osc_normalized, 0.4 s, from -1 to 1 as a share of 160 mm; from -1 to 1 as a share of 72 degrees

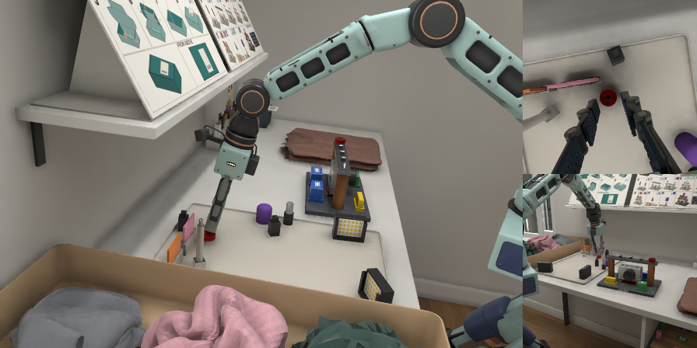R 623 327 62, 20 11 -97, 51 -86 0, 37. Base. Camera 81 995 530, 50 -78 -38, -82 -57 9

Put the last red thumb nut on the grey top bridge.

[-0.002, 0.032, -0.023, 0.000, 0.000, 0.000, 0.47, 0.000, 0.000, 0.000]
